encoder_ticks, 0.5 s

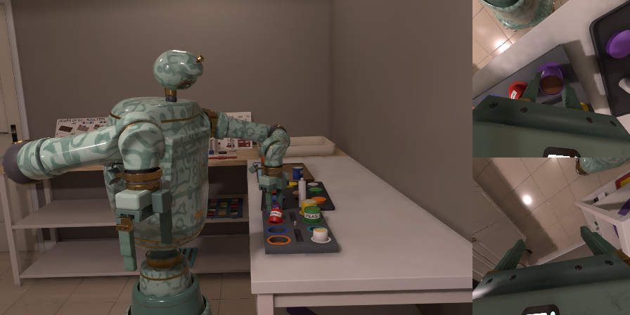R joints 97 98 -78 102 136 -125 48, 341 -563 192, 1 0 -100, -1 100 0, 110. L joints 80 43 -87 126 110 -110 93, 375 153 49, 0 0 -100, 42 91 0, 40. Torso joints 309. Base. Camera 751 -1143 490, -36 91 -19, 93 36 -4
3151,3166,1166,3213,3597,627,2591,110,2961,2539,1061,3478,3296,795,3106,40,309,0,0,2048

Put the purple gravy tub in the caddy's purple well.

3151,3166,1166,3213,3597,626,2591,110,2943,2537,1058,3470,3270,805,3096,30,309,0,0,2048
